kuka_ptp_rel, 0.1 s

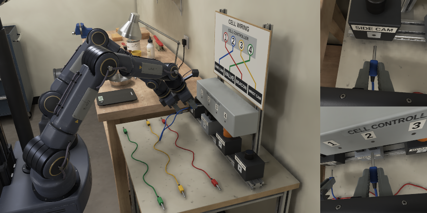R joints -37 50 -15 71 -18 34 40, 646 56 199, 55 19 -82, 0 -98 -22, 14. L joints 9 44 5 88 -61 22 40, 645 266 68, 54 4 -84, 1 -100 -4, 14. Torso joints 510. Base. Camera 225 -1081 801, 21 87 -45, 96 -26 -5

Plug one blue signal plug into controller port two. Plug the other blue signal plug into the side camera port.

R: PTP_REL {A1 1.05, A2 0.58, A3 0.79, A4 -1.49, A5 0.27, A6 0.65, A7 -1.39}
R: GRIP(0.3)
L: PTP_REL {A1 1.19, A2 0.70, A3 1.48, A4 -1.54, A5 0.99, A6 0.81, A7 -2.39}
L: GRIP(0.4)
